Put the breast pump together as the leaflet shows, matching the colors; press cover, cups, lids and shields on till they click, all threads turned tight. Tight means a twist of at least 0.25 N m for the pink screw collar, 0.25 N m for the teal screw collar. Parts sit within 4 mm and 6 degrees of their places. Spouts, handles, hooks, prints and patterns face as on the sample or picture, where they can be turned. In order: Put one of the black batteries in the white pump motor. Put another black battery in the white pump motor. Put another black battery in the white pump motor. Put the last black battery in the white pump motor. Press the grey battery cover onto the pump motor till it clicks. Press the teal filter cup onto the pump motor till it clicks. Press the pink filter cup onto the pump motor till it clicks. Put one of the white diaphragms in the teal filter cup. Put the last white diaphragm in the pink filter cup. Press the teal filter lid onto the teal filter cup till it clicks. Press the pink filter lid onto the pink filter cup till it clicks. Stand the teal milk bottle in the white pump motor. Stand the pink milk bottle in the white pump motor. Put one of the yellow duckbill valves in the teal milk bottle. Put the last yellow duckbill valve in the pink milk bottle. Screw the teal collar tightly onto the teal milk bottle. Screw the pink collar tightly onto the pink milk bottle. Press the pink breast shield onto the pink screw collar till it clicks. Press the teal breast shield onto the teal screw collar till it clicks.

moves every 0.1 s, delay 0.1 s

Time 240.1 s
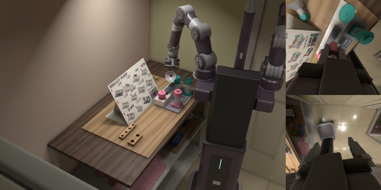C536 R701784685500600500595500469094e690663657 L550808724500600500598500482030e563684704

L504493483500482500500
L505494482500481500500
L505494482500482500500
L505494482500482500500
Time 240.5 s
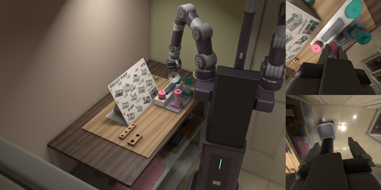C536 R701784685500600500595500469094e690663657 L552805717500600500599500511030e564680699

L505494482499482499500
L505494482499482499500
L505495482500482500500
L504495483500482500500
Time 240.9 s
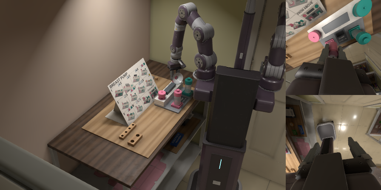C536 R701784685500600500595500469094e690663657 L554803709501600500592499538030e564677695

L504495483500482500500
L505497482500482500500
L505498482499482500500e501497491
L504499483499482500500e502499490
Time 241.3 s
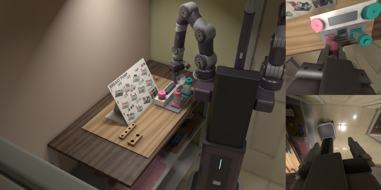C536 R701784685500600500595500469094e690663657 L556802702500600500578500562030e565675690

Re500500500 L504500483500482500500e502500489
L505502484500484500500
L504504487500487500500
Re500500501 L503508491500491500500e500508494
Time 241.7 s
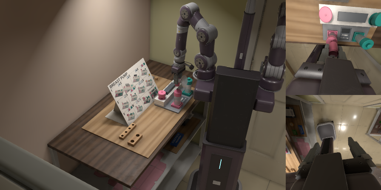C536 R701784685500600500595500469094e690663657 L558803694500600500558500581030e565676687

L501509495500494500500
L501505497
hold
hold
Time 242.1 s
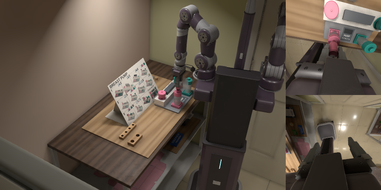C536 R701784685500600500595500469094e690663657 L558805693500600500554500584030e565678686

Re500499500 L501503500e509505491
L502505500e508508492
L503505500e502507499
Re499501499 L502506500501499499500e500506500
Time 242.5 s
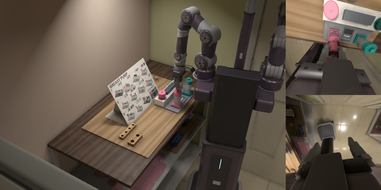C536 R701784685500600500595500469094e690664657 L559807693500600500554500584030e567681685

L500506500e499507500
Re500500501 L500506500500500500500e500506500
L500506500
L501506500
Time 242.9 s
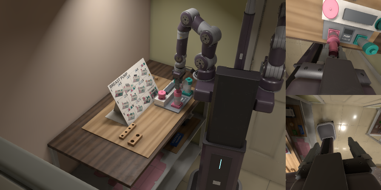C536 R701784685500600500595500469094e690664657 L559810693501600500553499585030e567684685

L501506500
L500507499
L500509499
L501511499
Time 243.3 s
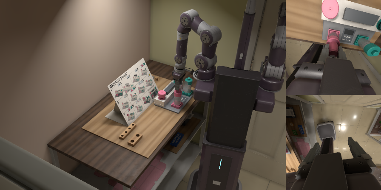C536 R701784685500600500595500469094e690663657 L559812693501600501553499585030e566686685

L501511500
hold
hold
hold
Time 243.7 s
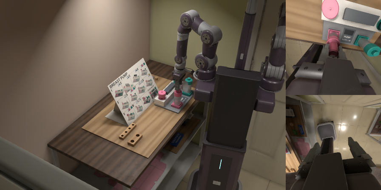C536 R701784685500600500595500469094e690664657 L559812693501600500553499585030e566686686

L501508499
L501504499
L500502500
L500499500500500500510
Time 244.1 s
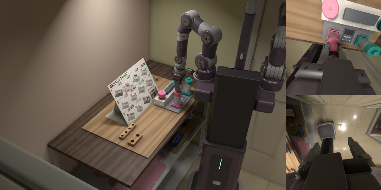C536 R701784685500600500595500469094e690664657 L559812693500600500553499585030e566685685

hold
L501497500
L501491499
L500484499
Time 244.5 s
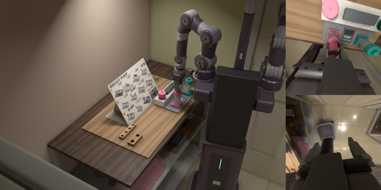C536 R701784685500600500595500469094e690664657 L559811693500600500553499585040e567684685

L500478499
L499473500
L495468503499501499500
L490467507497503499500
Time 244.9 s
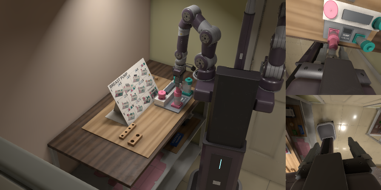C536 R701784685500600500595500469094e690664657 L558800694501600501553499585040e570673681

L478483515494507500500
L466503523492510500500
L460514527491511500500
L460517527491511500514
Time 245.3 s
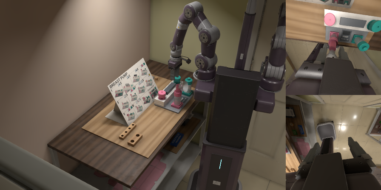C536 R701784685500600500595500469094e690664657 L547796701501600491563506578040e564676688

L461517526491511501500
L463516525492511502500
L468514522493510502500
L473512518494508502500
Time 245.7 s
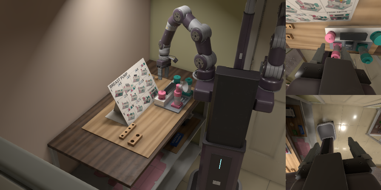C536 R700784685500600500595500469094e690664657 L531803713498598478574516565054e554688701

L481509513496506502500
L488505508498504502500
L494501503
L499500500500501501500
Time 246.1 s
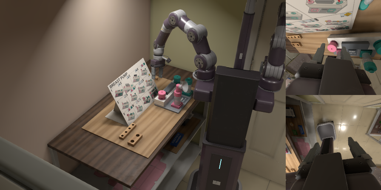C536 R700784685500600500595500469094e690664657 L523807718494596473579521558054e551693706

hold
L501499499
B500500499
B498504489
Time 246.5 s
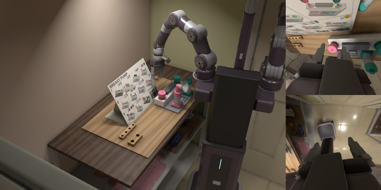C536 R701784685500600500595500468094e690664657 L523807718493596473579522557054e552693706

B494511472
B490518456
B488522445
B487524441
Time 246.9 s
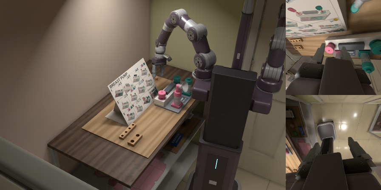C536 R700784677500600500591500459094e685663648 L527807727490596473584522549054e553693714

B488522446
B491517458
B495510475
hold
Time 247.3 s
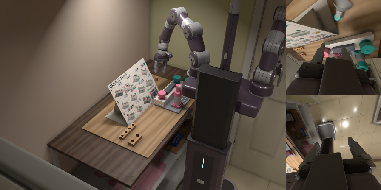C536 R695784665500600500584500446094e678664640 L531807740487596475591522536054e556693722

hold
hold
hold
hold
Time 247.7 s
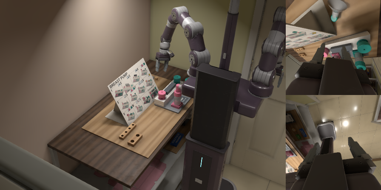C536 R696784665500600500584500446094e678664640 L532807741487596475591522536054e556693722

hold
hold
hold
hold
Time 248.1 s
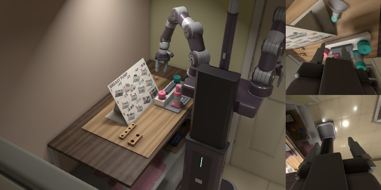C536 R695784665500600500584500446094e678664640 L531807741487596475591522536054e556693722

L498493502499501501500
L494487505499502501500
L489480510498504501500
L485476514496505502500
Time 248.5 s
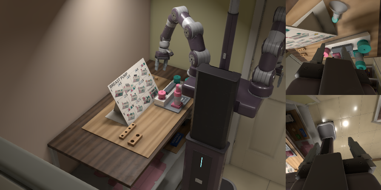C536 R695784665500600500584500446094e678664640 L530804743485595474591523534054e557692721

L483480517495506503500
L482491518496506504500
L487515512497504503500
L495537505
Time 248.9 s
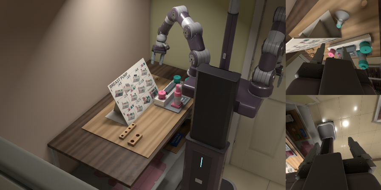C536 R695784665500600500584500446094e678664640 L522798751479593470593529524054e555696726

L499546501
L500546499
L501540498501501500500
L502533498
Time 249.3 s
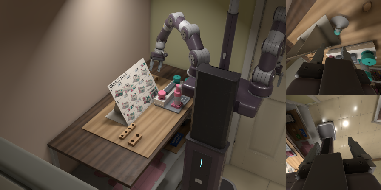C536 R695784665500600500584500446094e678664640 L521818752479592468593530523054e552710732

L501523499
L501514499
L501506498
L501501498
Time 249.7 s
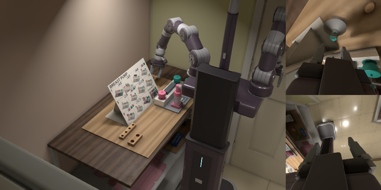C536 R695784665500600500584500446094e678664640 L522827752478593469593529523054e552716734

hold
hold
L498505498
L496511498
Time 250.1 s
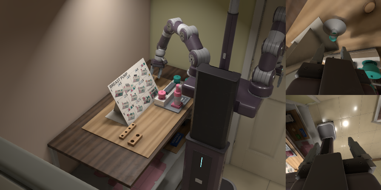C536 R695784665500600500584500446094e678664640 L521828751478593469593529523054e551717734

L494517498
L493519498
L493518498
L495516498
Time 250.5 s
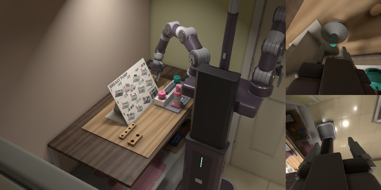C536 R695784665500600500584500446094e678664640 L518836751479593469593529523054e549725735

L496515497
L495515498
L496513498
L497509498
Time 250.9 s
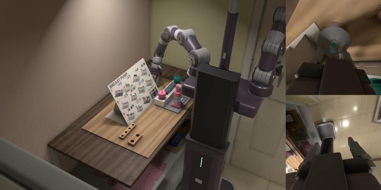C536 R695784665500600500584500446094e678664640 L516843750479593469593529523054e547731735

hold
L500500499
hold
L500499499500500501485
hold
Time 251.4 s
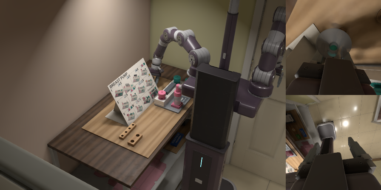C536 R695784665500600500584500446094e678664640 L516844750478593469593529523054e547732735

hold
hold
L501499499500500500496
L501498499
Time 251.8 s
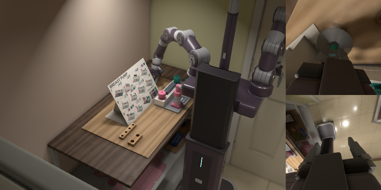C536 R695784665500600500584500446094e678664640 L516844750478592469593530523036e547732735

L500497499500500500494
L500496498
L500497498
hold
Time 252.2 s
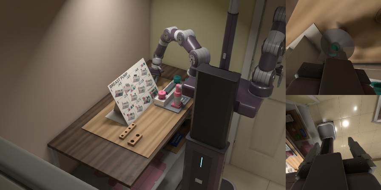C536 R695784665500600500584500446094e678664640 L516844750478592469593530523033e547732735

hold
hold
L500499499500500500490
L500499499500500500490
L500499499500500500490
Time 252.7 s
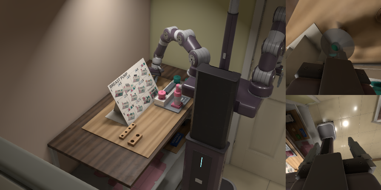C536 R695784665500600500584500446094e678664640 L516843750478592469593530523032e547732735

hold
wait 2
L500490498
L500480498
L501469499
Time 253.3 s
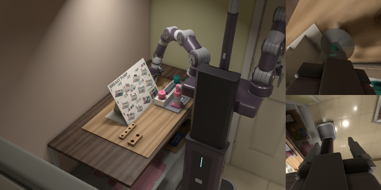C536 R695784665500600500584500446094e678664640 L516841750478592469593530523032e547728735

L501459499
L501450498
L501446498
L501444498
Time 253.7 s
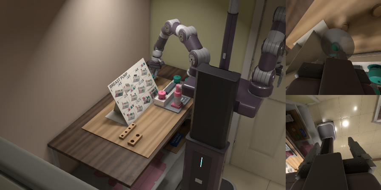C536 R695784665500600500584500446094e678664640 L516822751477593470593530523032e549711731

L500444498
L500444498500500500500
L500445499501500500500
L502444499502500501500
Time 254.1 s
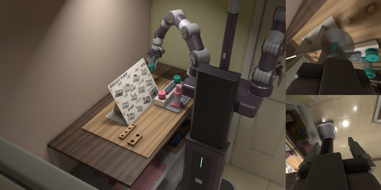C536 R695784665500600500584500446094e678664640 L516796750477593471593530523032e553694723

L504446500503502501500
L510459501502508498500
L516473502501513494500
L520487503501515492500
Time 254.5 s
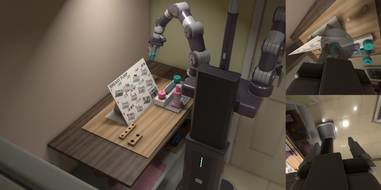C536 R695784665500600500584500446094e678664640 L520778751477594477596526513032e559682715

L521498503500516491500
L521503502500517491500
L521504502500517491500
L521505501500516491500
